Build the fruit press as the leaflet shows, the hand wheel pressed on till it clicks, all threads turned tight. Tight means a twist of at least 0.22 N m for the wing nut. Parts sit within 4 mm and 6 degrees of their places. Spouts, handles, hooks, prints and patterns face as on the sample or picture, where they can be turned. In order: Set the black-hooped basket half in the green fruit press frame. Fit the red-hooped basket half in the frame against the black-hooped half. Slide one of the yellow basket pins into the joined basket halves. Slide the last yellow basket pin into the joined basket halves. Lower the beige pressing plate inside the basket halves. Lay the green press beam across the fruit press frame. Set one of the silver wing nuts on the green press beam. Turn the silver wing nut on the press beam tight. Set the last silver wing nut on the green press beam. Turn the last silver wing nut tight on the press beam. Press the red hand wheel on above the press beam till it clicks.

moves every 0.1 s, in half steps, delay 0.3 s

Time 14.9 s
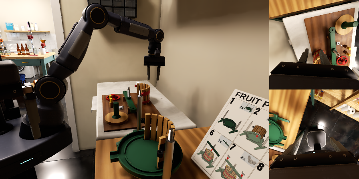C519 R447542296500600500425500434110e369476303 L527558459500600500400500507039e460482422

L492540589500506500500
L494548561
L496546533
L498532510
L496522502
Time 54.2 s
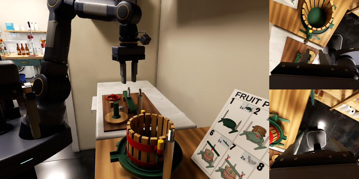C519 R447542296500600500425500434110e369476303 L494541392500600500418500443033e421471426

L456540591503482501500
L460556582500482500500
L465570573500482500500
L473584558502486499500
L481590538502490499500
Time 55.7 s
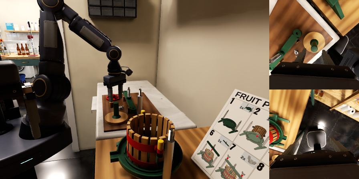C519 R447542296500600500425500434110e369476303 L478577430500600500436500423056e416470425

L497536499
L497542499
L498540501
L496530502
L496520502500500500460
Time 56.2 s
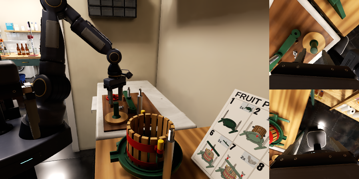C519 R447542296500600500425500434110e369476303 L478583430500600500436500423056e423470423

L498510501500502500460
L497506499500500500460
L497502499502500499460
L497500499502500499465
hold
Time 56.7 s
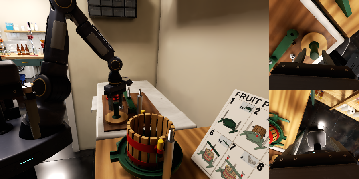C519 R447542296500600500425500434110e369476303 L478589430500600500436500423050e429470420

hold
hold
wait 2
L498486501
L498468501
L497442499499498498500
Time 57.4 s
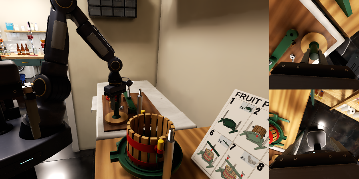C519 R447542296500600500425500434110e369476303 L478590430500600500436500423027e430470420

L498420496
L501402493500494500500
L504392489500492500500
L507394483500490500500e449506505
L511396477500490500500
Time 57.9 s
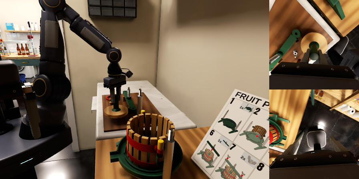C519 R447542296500600500425500434110e369476303 L478576429500600500437500422027e417470424

L514396466500490500500
L517402458499492498500
L523406451499492498500
L528414444499490498500
L533422432500490500500
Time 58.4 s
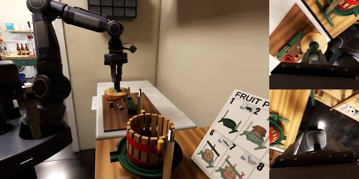C519 R447542296500600500425500434110e369476303 L482546422500600501445500416027e405472427

L533432428500490500500
L536440420500492500500
L540448413499492498500
L543462412499490498500
L544468409499490498500
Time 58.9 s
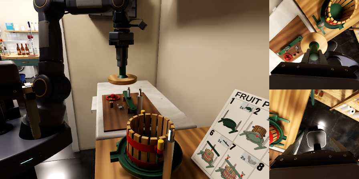C519 R447542296500600500425500434110e369476303 L491526403499600501453501412027e416470425

L543476407500490500500
L543484407500490500500
L543498405498492501500
L543512405497492499500
L540534418499490498500
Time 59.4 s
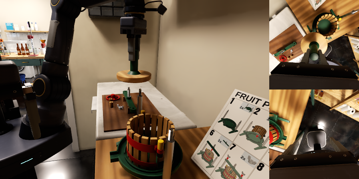C519 R447542296500600500425500434110e369476303 L502519381499600501461501408027e432470419

L534556430499492498500
L524576448500494500500
L513586467500496500500
L504574485
L499552498
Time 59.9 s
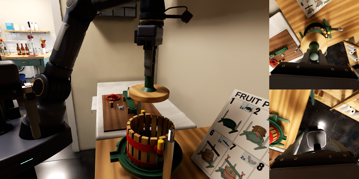C519 R447542296500600500425500434110e369476303 L514531357499600500469500405027e453475407

L496534502
L496520502
L496510502
L496504502
hold
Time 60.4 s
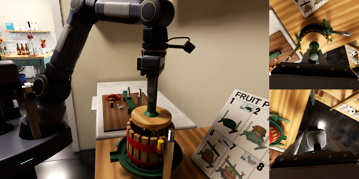C519 R447542296500600500425500434110e369476303 L515546355499600500470500405027e456476405

hold
hold
L496508500
L496524502501498497500
L496540502
L498552501500500500500
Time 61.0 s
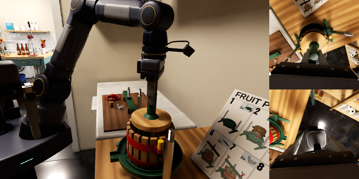C519 R447542296500600500425500434110e369476303 L515547355499600500470500405027e456476405

L497558499
L496560500
L496560502
L496558502
L496552500
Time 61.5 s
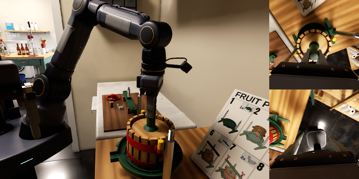C519 R447542296500600500425500434110e369476303 L515561355500600501470501405027e459477404

L497540499
L498530501
L498520501500500500518
L496508500
L496504500
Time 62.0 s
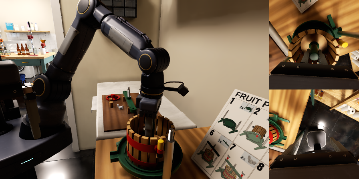C519 R447542296500600500425500434110e369476303 L515576355500600501470501405027e464480401

hold
hold
hold
hold
hold
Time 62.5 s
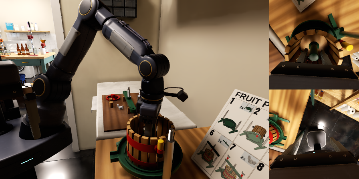C519 R447542296500600500425500434110e369476303 L515578355500600501470500405045e465480401

L497484499
L496466502
L496440502
L496416504
L495400516500496500500
L491398531500492500500
L486410554500490500500
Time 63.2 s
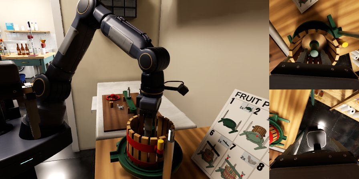C519 R447542296500600500425500434110e369476303 L515571355500600501470500405045e462479402

L481426574500488500500
L478444591500486500500
L478460600500488500500
L476474605500486500500
L476486610500486500500
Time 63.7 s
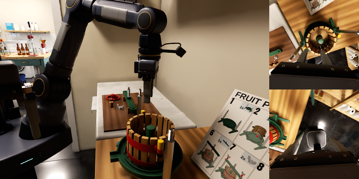C519 R447542296500600500425500434110e369476303 L512545369500600500479500402045e445472413

L476494610500486500500
L475500608503486501500
L474504611503486501500
L475506608500488500500
L476508610500486500500
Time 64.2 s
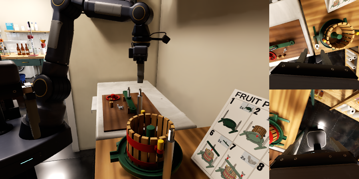C519 R447542296500600500425500434110e369476303 L507541395500600499490499400045e433470418

L476510610502486499500
L477512607502486499500
L476514605500486500500
L475516608500486500500
L475522608502486499500
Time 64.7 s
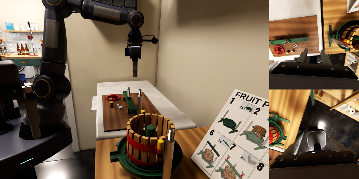C519 R447542296500600500425500434110e369476303 L501544428500600500504500400045e424469419

L477530603502486499500
L477538598502488499500
L479554593502490499500
L481566579500492500500
L488564548
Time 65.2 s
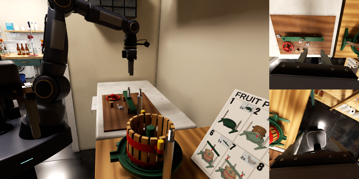C519 R447542296500600500425500434110e369476303 L495550457500600500517500402045e433470416

L494556523502498499500
L495540507
L496524500
L497514499
L499508498
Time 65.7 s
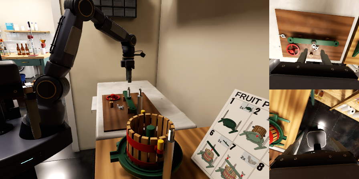C519 R447542296500600500425500434110e369476303 L492567471500600500522500402045e448474417

hold
hold
hold
L498518501e506506508
L500538500
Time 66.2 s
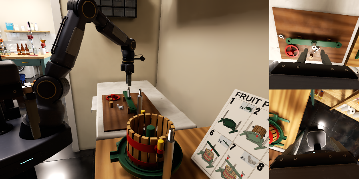C519 R447542296500600500425500434110e369476303 L492570471500600500522500402045e449474417

L498550501
L499554498
L497550499
L498542501
L497530499
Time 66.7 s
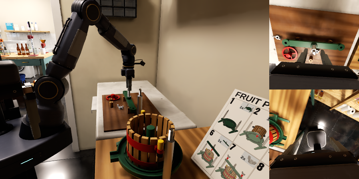C519 R447542296500600500425500434110e369476303 L493580471500600500522500402045e454478419

L496520500500500500460
L496510502500500500460
L496506502500500500460
hold
L497498499500500500460
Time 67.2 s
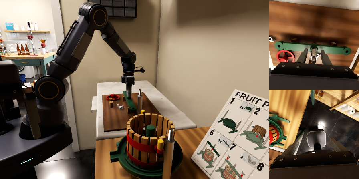C519 R447542296500600500425500434110e369476303 L493588471500600500522500402045e459480420

hold
hold
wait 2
L497484499
L497468499
L497438499
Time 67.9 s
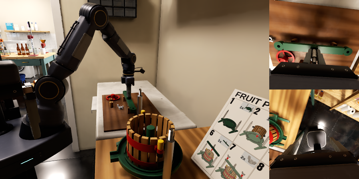C519 R447542296500600500425500434110e369476303 L493588471500600500522500402018e459481420

L498410496
L501394488
L503390479
L504392467
L506396457
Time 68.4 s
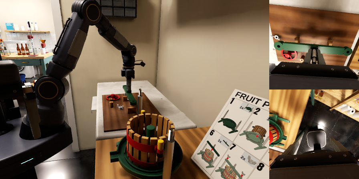C519 R447542296500600500425500434110e369476303 L493572470499600500522500402018e449475417

L509406446
L512410434
L514422424
L515430412
L517440407
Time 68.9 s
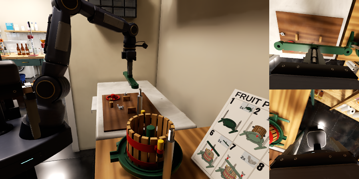C519 R447542296500600500425500434110e369476303 L495549459499600500522501403018e434470416

L517450403
L518460400
L518466395
L516474396
L517478398
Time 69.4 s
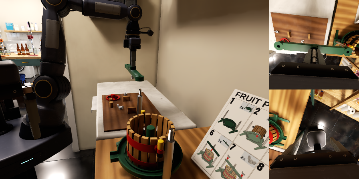C519 R447542296500600500425500434110e369476303 L500533435500600501523501403018e423469418

L518478395
L518478395
L518478395
L518480397
L518482395
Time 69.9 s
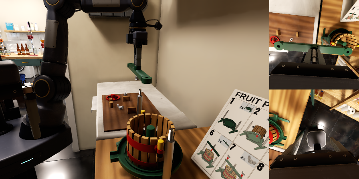C519 R447542296500600500425500434110e369476303 L505527403500600501523501403018e429470419

L518484395
L518490395
L517496398
L515508399
L514518411
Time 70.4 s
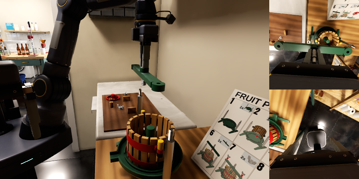C519 R447542296500600500425500434110e369476303 L511525378500600501523501403018e440471416

L508530440
L503534470
L498528492
L496516502
L497506504
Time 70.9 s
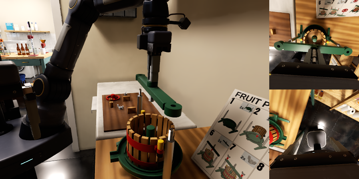C519 R447542296500600500425500434110e369476303 L515531355500600500522500402018e454475406

L496502502
hold
hold
hold
L496494500
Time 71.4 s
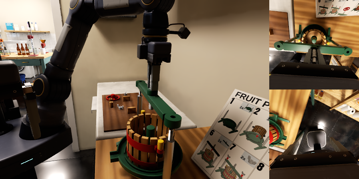C519 R447542296500600500425500434110e369476303 L515536355500600500522500402018e455475406

L496500500
L496504500
L496504502
L496502502
L496504500
L496504500
